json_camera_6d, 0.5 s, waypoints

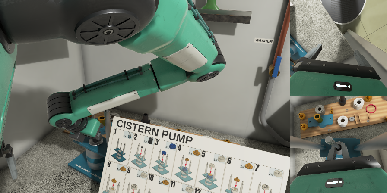R -164 130 805, 23 46 85, 92 19 -35, 19. L -387 204 600, 0 89 46, -93 16 -32, 110. Base. Camera 1402, 0 -89 -46
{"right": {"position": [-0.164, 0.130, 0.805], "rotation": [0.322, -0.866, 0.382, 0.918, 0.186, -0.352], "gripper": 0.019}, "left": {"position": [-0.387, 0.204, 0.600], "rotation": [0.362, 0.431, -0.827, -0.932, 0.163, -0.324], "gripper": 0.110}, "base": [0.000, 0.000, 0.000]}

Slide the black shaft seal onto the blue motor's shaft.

{"right": {"position": [-0.164, 0.131, 0.806], "rotation": [0.324, -0.857, 0.401, 0.918, 0.183, -0.351], "gripper": 0.037}, "left": {"position": [-0.388, 0.204, 0.603], "rotation": [0.362, 0.429, -0.827, -0.932, 0.163, -0.324], "gripper": 0.110}, "base": [0.000, 0.000, 0.000]}
